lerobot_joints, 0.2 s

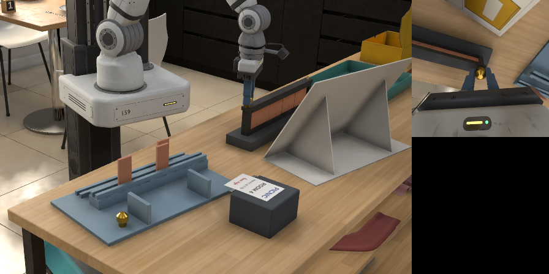R joints -25 19 119 0 42 167, 460 188 141, 0 0 -100, 62 -78 0, 24. Torso joints 481. Base. Camera 1706 -864 732, -74 54 -40, 58 82 4
{"j1.pos": -25.2, "j2.pos": 19.4, "j3.pos": 119.0, "j4.pos": -0.2, "j5.pos": 41.9, "j6.pos": 167.0, "grip.pos": 22, "t1.pos": 481.3, "forward.pos": 0.0, "left.pos": 0.0, "turn_left.pos": 0.0}

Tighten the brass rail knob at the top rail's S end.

{"j1.pos": -25.2, "j2.pos": 19.4, "j3.pos": 118.9, "j4.pos": -0.2, "j5.pos": 41.9, "j6.pos": 167.7, "grip.pos": 36, "t1.pos": 481.2, "forward.pos": -0.1, "left.pos": 0.0, "turn_left.pos": 0.0}
